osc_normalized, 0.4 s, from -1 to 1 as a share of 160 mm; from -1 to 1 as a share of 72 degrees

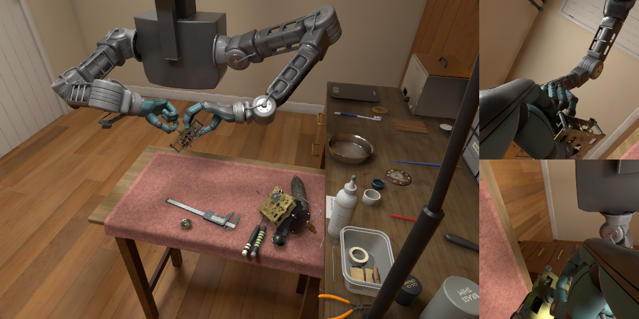R 452 153 903, 0 76 -64, -100 -3 -4, 0, tips 18 38 106, 19 52 108, 7 44 63, -10 43 56. L 441 195 905, 39 -66 -64, 7 71 -70, 22, tips 15 -25 124, 21 -60 125, 5 -63 124, -13 -61 121. Camera 1176 514 1388, -77 -18 -61, -23 97 0

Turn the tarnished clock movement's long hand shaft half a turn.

[0.002, 0.003, 0.001, 0.002, 0.031, -0.026, 1.00, 0.000, 0.000, 0.000, 0.000, 0.000, 0.000, 0.000, 0.000, 0.000, 0.000, 0.000, 0.000, 0.000, 0.000, 0.000, 0.000, 0.000, 0.000, 0.86, 0.000, 0.000, 0.000, 0.005, -0.007, 0.005, 0.002, -0.002, 0.006, 0.005, -0.009, 0.002]
